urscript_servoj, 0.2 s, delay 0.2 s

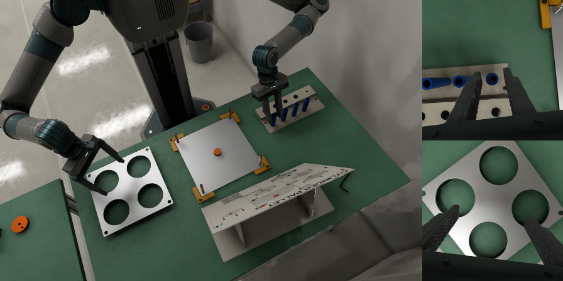R joints 19 56 -14 124 -111 96 -6, 502 -365 117, 21 21 -96, 71 -71 0, 113. L joints 45 53 -63 128 -138 90 70, 534 269 59, 37 2 -93, 6 -100 0, 38. Torso joints 800. Base. Camera 1015 -162 1013, -46 15 -87, 44 90 -7
servoj([0.3348, 0.9857, -0.2474, 2.1561, -1.9451, 1.6743, -0.1014]) # right
rq_move(30) # right
servoj([0.7844, 0.9194, -1.1061, 2.2405, -2.4069, 1.5637, 1.2247]) # left
rq_move(180) # left
set_torso([0.800])
set_base([0.000, 0.000, 0.0000])

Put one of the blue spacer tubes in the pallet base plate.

servoj([0.7834, 0.9200, -1.1065, 2.2407, -2.4081, 1.5629, 1.2245]) # left
rq_move(255) # left
set_base([0.000, 0.000, -0.0002])
